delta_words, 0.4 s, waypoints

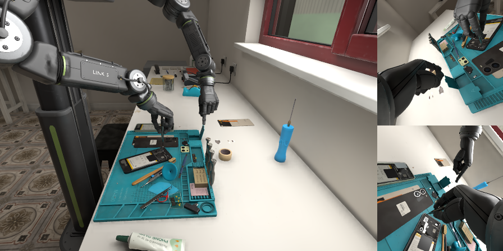R -84 347 643, -3 100 -2, 90 4 44, 3, tips 12 32 104, 20 47 106, 5 48 105, -8 34 52, -18 34 47. L 65 338 743, -6 100 0, -19 -1 98, 0, tips 28 -65 79, 24 -89 104, 5 -33 54, -8 -32 49, -18 -31 46. Base. Camera 1180, 1 45 89, 100 -2 0

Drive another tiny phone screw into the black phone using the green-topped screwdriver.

R right 0 ccw 27 close 3t501505499i500498500m500499500r500499501l500500500 L right 0 tipaway 0t500500500i500497498m500500500r500500500l500500500 B500500500
